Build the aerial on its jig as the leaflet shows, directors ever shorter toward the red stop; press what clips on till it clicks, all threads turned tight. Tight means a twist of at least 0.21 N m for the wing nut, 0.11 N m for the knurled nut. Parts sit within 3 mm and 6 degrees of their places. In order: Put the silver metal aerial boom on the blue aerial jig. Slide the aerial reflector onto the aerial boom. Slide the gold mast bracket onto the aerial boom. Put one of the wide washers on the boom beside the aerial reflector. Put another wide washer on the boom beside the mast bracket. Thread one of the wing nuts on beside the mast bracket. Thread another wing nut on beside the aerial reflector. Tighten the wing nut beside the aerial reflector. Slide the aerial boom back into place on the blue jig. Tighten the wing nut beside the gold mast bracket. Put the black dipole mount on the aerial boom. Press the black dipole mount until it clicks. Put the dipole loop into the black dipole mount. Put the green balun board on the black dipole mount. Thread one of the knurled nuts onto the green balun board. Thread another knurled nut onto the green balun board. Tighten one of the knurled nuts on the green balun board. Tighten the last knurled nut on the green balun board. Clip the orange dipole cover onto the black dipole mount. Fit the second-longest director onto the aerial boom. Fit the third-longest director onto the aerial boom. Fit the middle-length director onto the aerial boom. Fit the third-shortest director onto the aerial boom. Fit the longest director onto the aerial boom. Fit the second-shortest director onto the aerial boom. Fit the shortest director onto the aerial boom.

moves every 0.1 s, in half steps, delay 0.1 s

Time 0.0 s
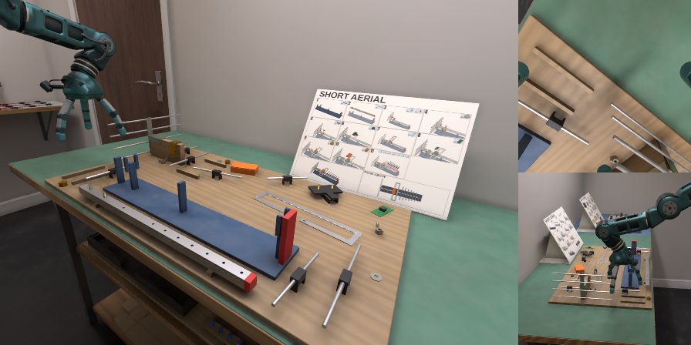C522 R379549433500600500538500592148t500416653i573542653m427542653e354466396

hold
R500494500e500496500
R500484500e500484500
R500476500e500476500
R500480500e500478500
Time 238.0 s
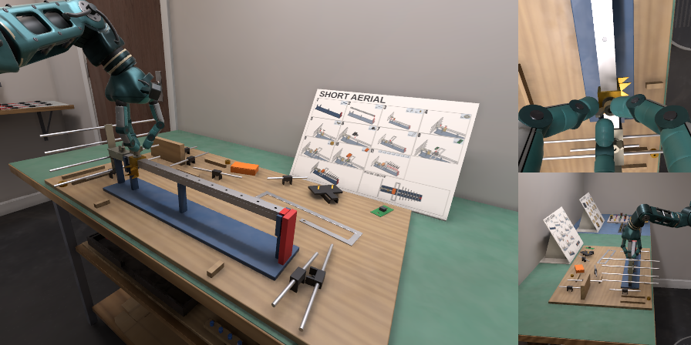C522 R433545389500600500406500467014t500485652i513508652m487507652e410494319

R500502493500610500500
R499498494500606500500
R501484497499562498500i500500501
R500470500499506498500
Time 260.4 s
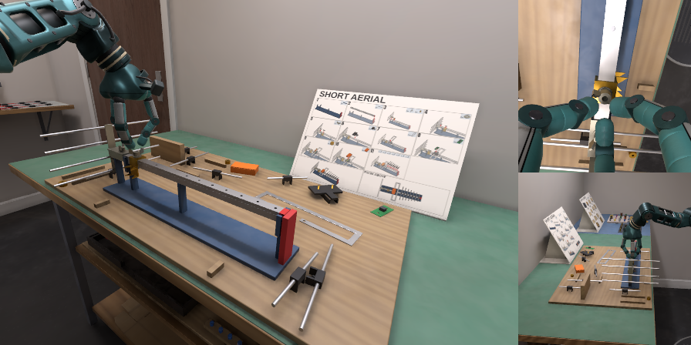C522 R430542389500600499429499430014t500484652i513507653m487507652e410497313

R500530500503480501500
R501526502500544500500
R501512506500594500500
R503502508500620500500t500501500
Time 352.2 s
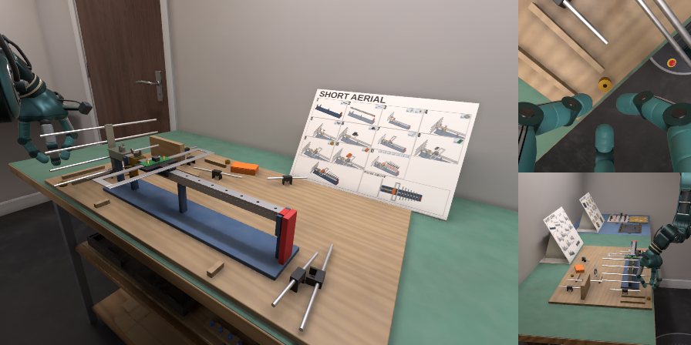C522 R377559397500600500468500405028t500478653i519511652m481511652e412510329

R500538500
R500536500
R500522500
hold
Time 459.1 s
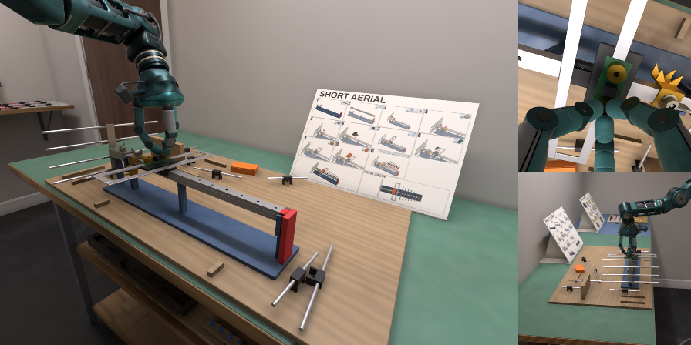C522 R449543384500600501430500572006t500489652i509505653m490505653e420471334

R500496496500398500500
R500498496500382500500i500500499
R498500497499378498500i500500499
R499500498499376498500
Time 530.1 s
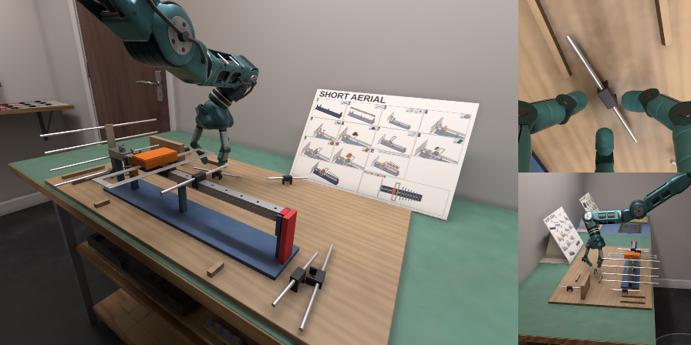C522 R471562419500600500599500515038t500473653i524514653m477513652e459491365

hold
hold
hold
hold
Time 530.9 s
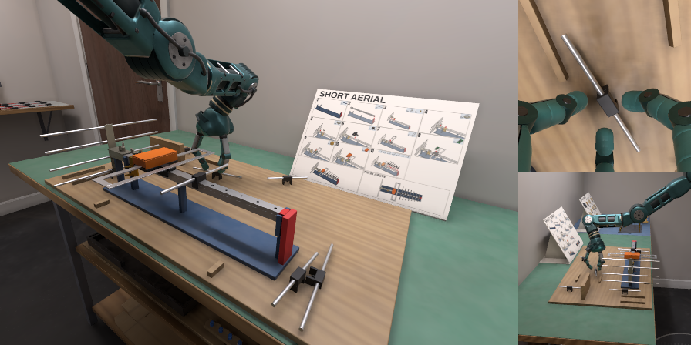C522 R472566419500600500599500516038t500473653i524514653m477513652e459495364

R500518500
R500512500501500502500
hold
hold
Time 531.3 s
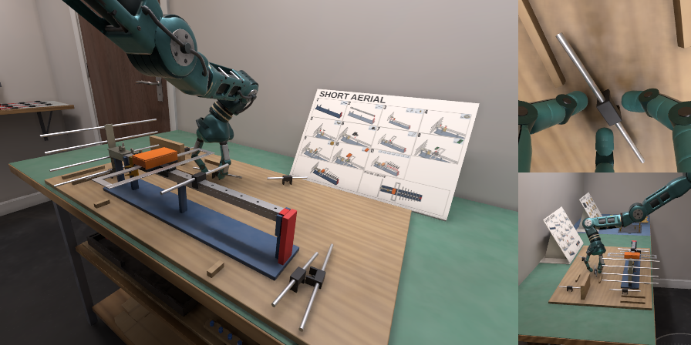C522 R472570418500600500599500516038t500473653i524514653m477513652e460494365

hold
R500500500t500505500i495497500m504497500
hold
Rt500505500m504497500
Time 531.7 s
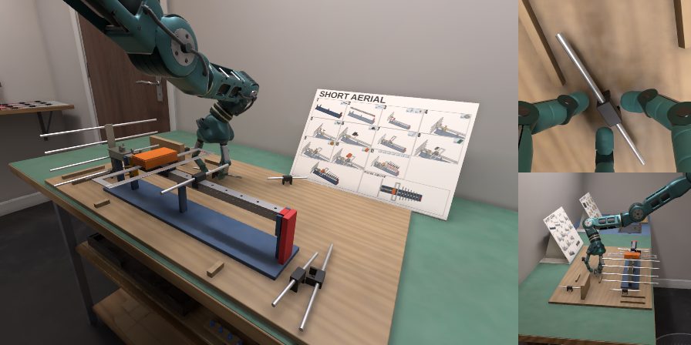C522 R472570418499600500599501516031t500476653i521512653m479512653e460494365

Rt500505500i495497500m505497500
Rt500505500i495497500
Rt500505500i495497500m505497500
Rt500505500i495497500m505497500
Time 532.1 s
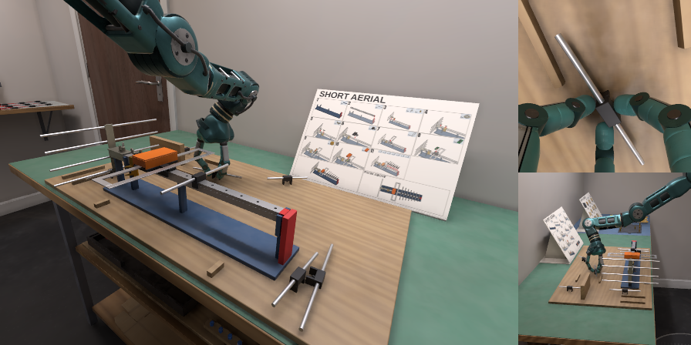C522 R472570418499600500599501516021t500481653i516509653m484509653e460494365

Rt500502499i497498498m502499499
Rt500505497i492495495m506496496
Rt500508495i487493492m511494493
Rt500509495i486492492m512493493
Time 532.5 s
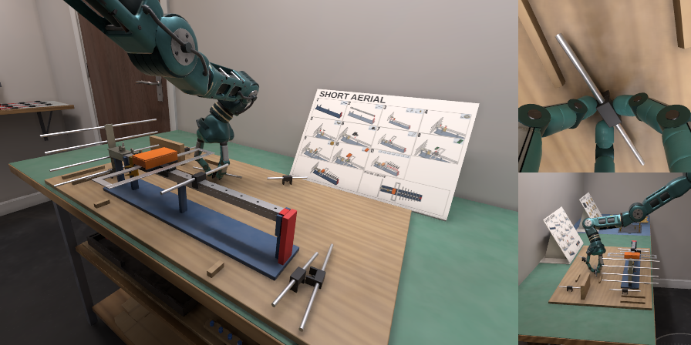C522 R472570418499600500599501516017t500485651i516509653m486508652e460494365

Rt500507497i485492492
Rt500504499i486492493m510495495
Rm510495495
Rm510496495
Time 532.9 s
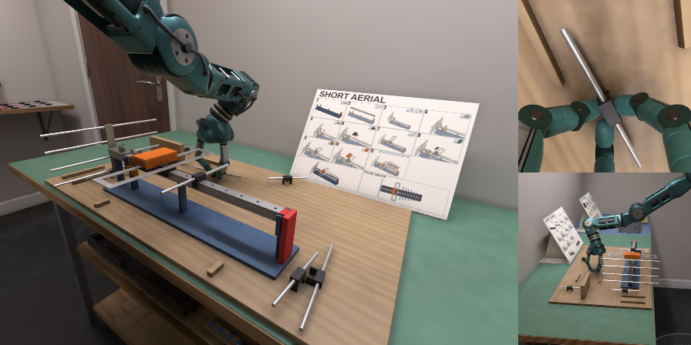C522 R472570418499600500599501516015t500487651i516509653m487507651e460494365

R503488501502502499500m510496495
R504464502502506499500i485492492m510496495
R511442503507514496500i485492492m510497495
R518428506513526494500i485492492m510497495
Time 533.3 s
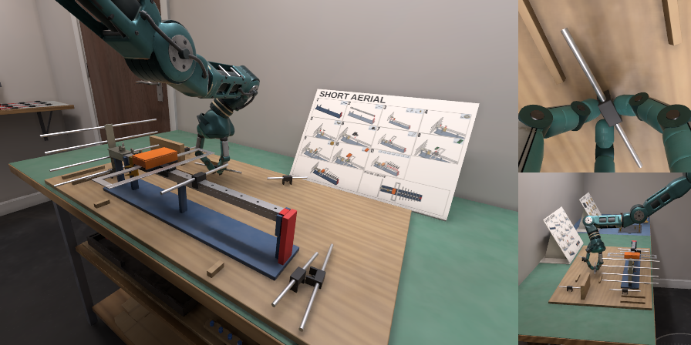C522 R473563419501600502599499511015t500487651i516509653m487507651e459498362

R522418505520536495500i485492492m511497495
R524402497522546498500i485492492m511498495
R523392483524556501500i485492492m511498496
R520410450519560504500i484492492m511498496
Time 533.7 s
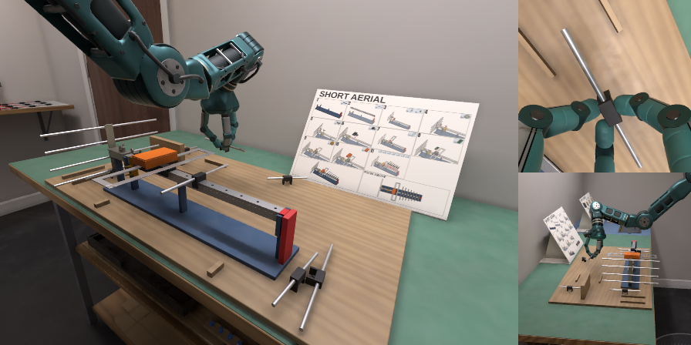C522 R477547419505599515599497485015t500487651i516509653m487507651e458505355

R517442414514562508500i484492492m511498496
R513474388506560506500i484492492m511499495
R508496380500558504500i484492492m511499495
R501508377496556505500t501503499i484492492m511499495
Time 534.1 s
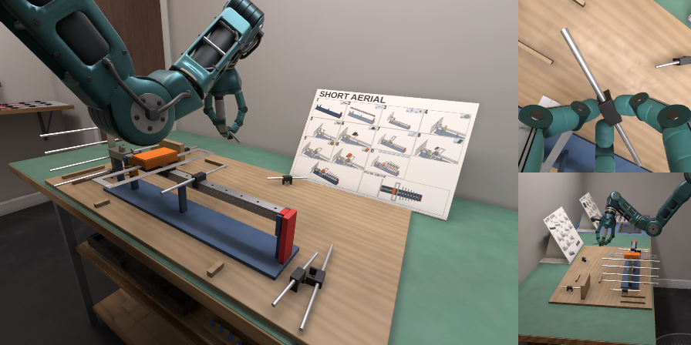C522 R481536402510597520583503445015t500487651i516509653m487507651e456516340

R496512377495554503500t501503499i484492491m511499495
R494510388497554502500t501503499i484492491m511499495
R492508401501556502500i484492491m511500495
R491506414507558500500i484492491m511500495
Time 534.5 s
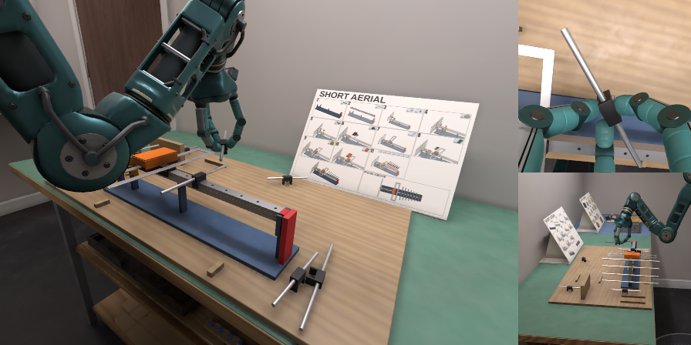C522 R481537377514598515556504417015t500487651i516509653m487507651e447525323

R490504424511558498500i484492491m511500495
R488504432512556497500t501502499i484492492m511500496
R487508437512554497500t501502499i483492491m511500496
R489524453509542499500t501502499i483492491m511500496
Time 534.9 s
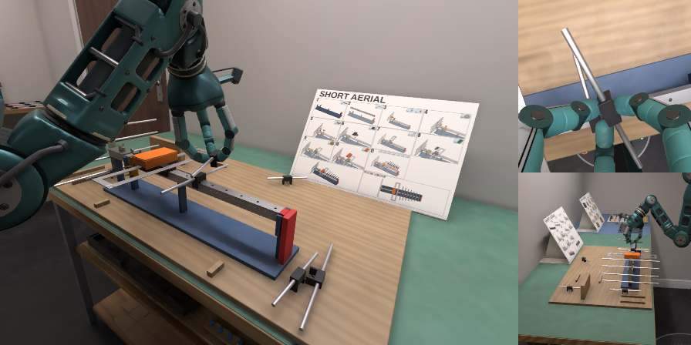C522 R478539360522596516514513402015t500487651i516509653m487508651e429529305

R493538466506528499500t501502499i483492491m511500496
R497532483t501502499i483492491m511500496
R499514494500504500500t501502499i483492491m511500496
Rt501502499i483492491m511500496
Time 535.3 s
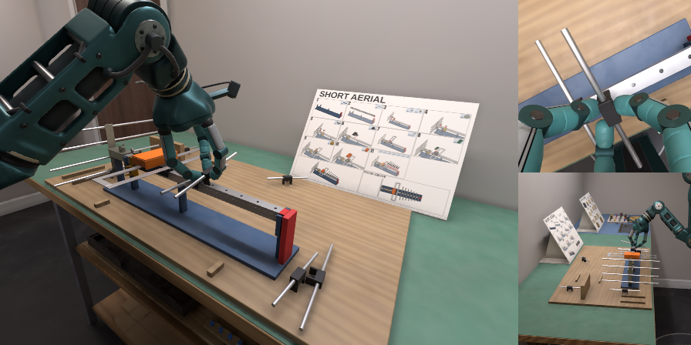C522 R477544356524596515501516401015t500487651i516509653m487508651e419529298

Rt501502499i483492491m511500496
Rt501502499i483492491m511500496
R501498502498494504500t501502499i483493491m511500496
R504498502494490509500t501502499i483493491m511500496
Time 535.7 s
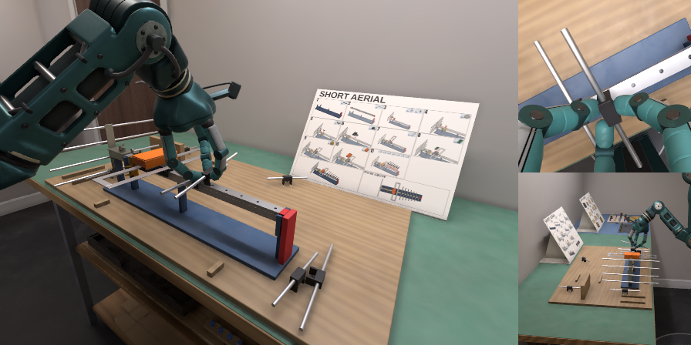C522 R477544356523596515502515401015t500487651i516509653m487508651e420529299

R506506501495492508500t501502499i483493491m511500496
R503514501499496506500t501502499i483493490m511500495
R499512503t501502499i483493490m511500495
R501506506t501502499i483493491m511500496
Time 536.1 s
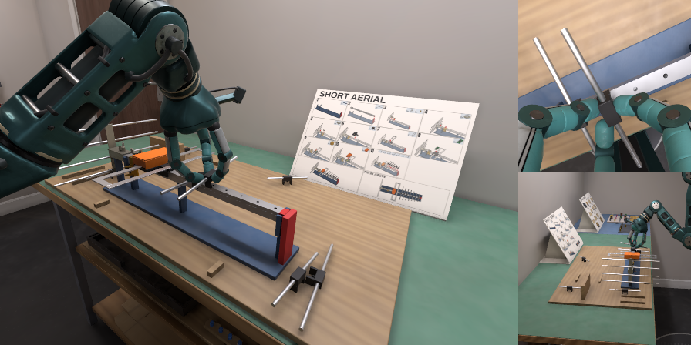C522 R478546356518597514506513401015t500487651i516509652m487507651e423529301

R504502507497500502500t501502499i483493491m511500496
R504502507493500504500t501502499i483493491m511500496
R504504507485500510500t501502499i483493491m511500496
R507506507478500514500t501502499i483493491m511500496
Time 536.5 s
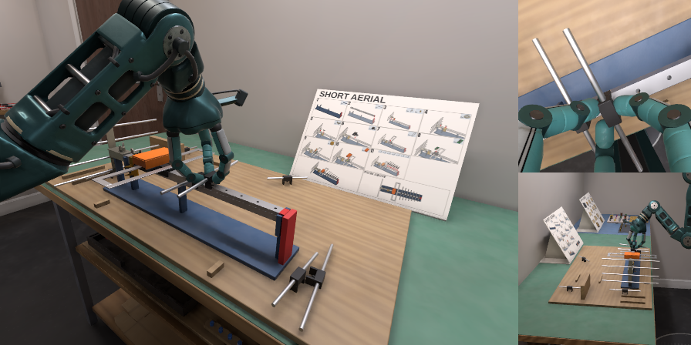C522 R478546357516598510505510401015t500486651i516509652m487508651e425529302

R507506507478500514500t501502499i483493491m511500496
R503506505481500512500t501502499i483493491m511500496
R501506502488500507500t501502499i483493491m511500496
R501502502t501502499i483493491m511500496
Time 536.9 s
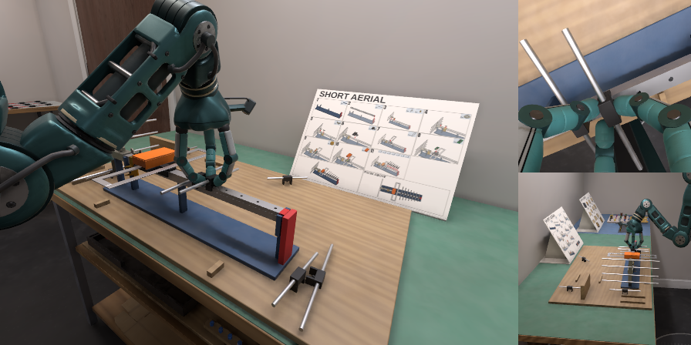C522 R479548357507600495505495400015t500486651i516509652m487508651e434529309

Rt501502499i483493491m511500496
Rt501502499i483493491m511500495
Rt501502500i486494494m509499497
Rt500501500i495498498m504500499
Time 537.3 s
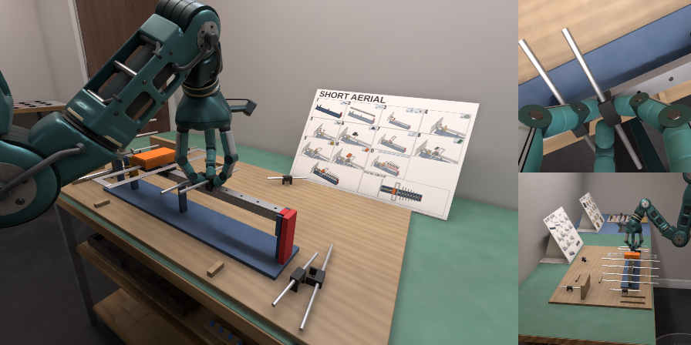C522 R479548357506600494505494400015t500487651i516509652m487508651e435529310

Rt500499500i501500500m499500500
hold
Rt500497500i501500500m498501500
Rt500497500i501501499m498501500
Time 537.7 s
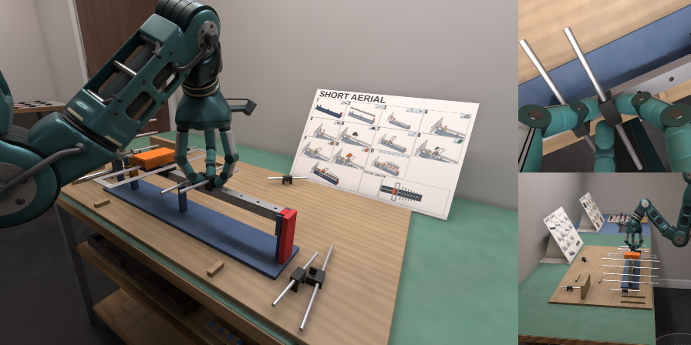C522 R479548358506600495505494400018t500486651i518510653m486508651e435529310

Rt500497500i502501499m497502500
hold
R500498500501500502500t500498500i501500500
R501486497506500506500t500497501
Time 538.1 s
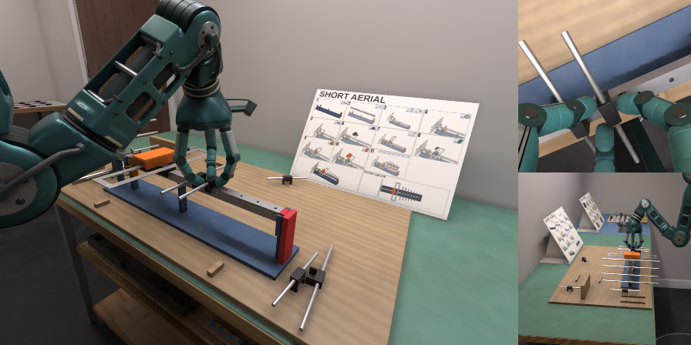C522 R479548358506600495505494400024t500482651i520511652m483510651e435529310

R503472498510500513500t500499501m500500501
R505476497509500511500t500502501i497498500m502499501
R506490499t500503501i497498501
R503498498t500504500m504498500
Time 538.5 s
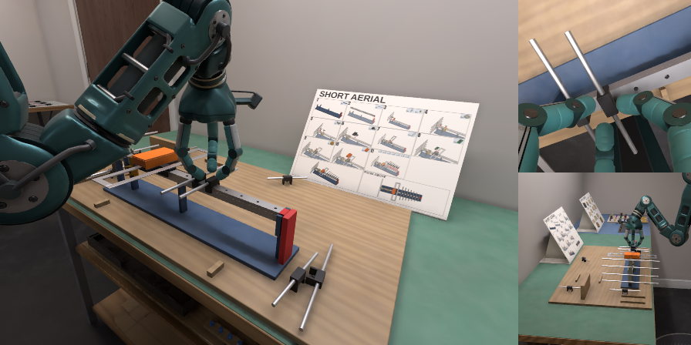C522 R480544357500600500505500400022t500482652i518510652m484509652e438528311

Rt500505500i496498500m504498500
R500506500t500505500i495497500m504498500
R500514500t500504500i495497500m504498500
R500518500t500505500i495497500m504498500
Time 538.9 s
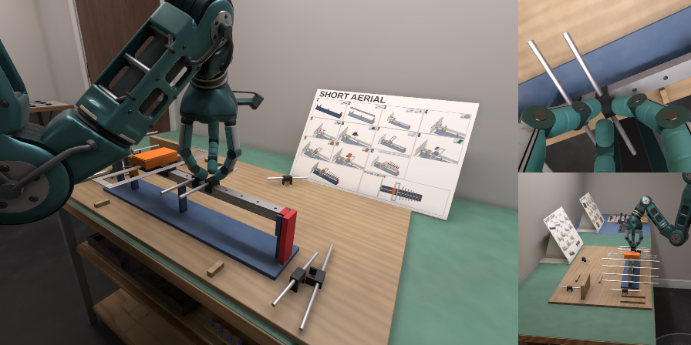C522 R480544357500600500505500400012t500488652i514508653m487507652e438528311

R500520500t500503500i495497499m504498500
R503520501t500500499i495497500
R503516501t500498499i501501500m499500501
R504502502t500492499i507504499m493504501
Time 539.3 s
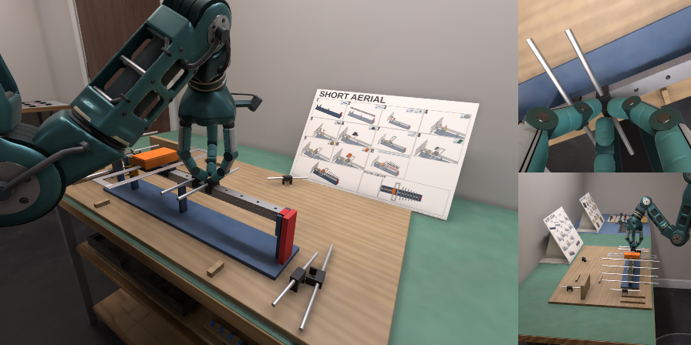C522 R479545357500600501505501400009t500487653i511506653m489506652e438528311

R503488501t500486500i514508499m487508501
R503482501t500487500i514508500m483510501
Rt500493500i508505500m491505500
Rm498501500
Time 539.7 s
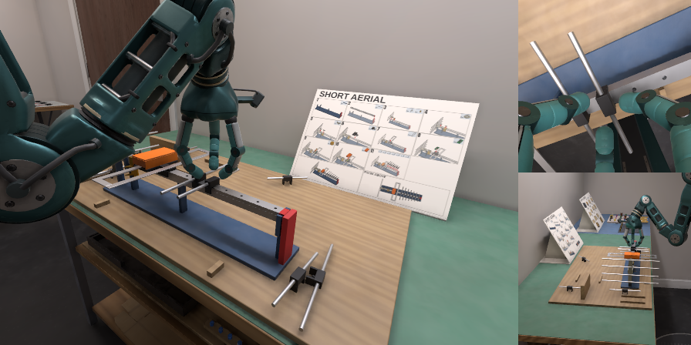C522 R480543357500600500505500400038t500474653i523513652m476514652e439528312

hold
R501498502t500502500i499499500
R504474514503498498500m501499500
R506444532510498496500t500505498i494497498m506497498
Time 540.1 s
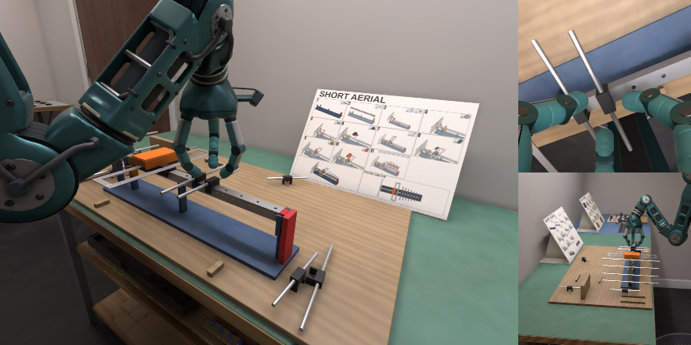C522 R480541358500600501506501400037t500474652i524514652m476514652e440528313

R505418553516498495500t500501500i498499500m503498500
R501410573520496495500t500503499i497499499m503498499
R482428592516486495500t500499501i501501501m499500501
R456456603506474499500t500501500i498499500m502499500
